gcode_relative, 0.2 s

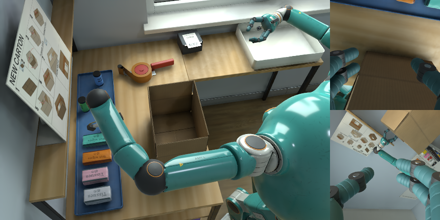R 509 -254 294, 1 100 -4, -74 -1 -67, 30, tips 0 -24 145, 12 23 146, -12 24 147. L 456 492 225, -7 -14 -99, 93 -37 -1, 72, tips 0 45 146, 12 -44 147, -12 -43 147. Base. Camera -88 672 1144, 48 -34 -81, -60 -80 -2

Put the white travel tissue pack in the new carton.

T2 G91 G1 X-17.1 Y37.6 Z-24.4 A3.9 B-1.5 C-1.0 S72.0
